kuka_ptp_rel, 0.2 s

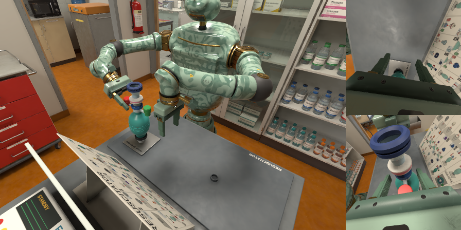R joints 95 33 -86 82 -61 61 -76, 560 -11 228, -3 87 -50, 100 3 -1, 68. L joints 101 33 -82 86 133 -122 6, 550 175 192, 0 0 -100, 100 0 0, 69. Torso joints 287. Base. Camera 925 489 625, -62 -49 -61, -63 77 2

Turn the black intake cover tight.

R: PTP_REL {A1 -0.03, A2 -0.52, A3 -0.06, A4 -0.15, A5 -0.10, A6 -0.33, A7 0.40}
R: GRIP(53.1)
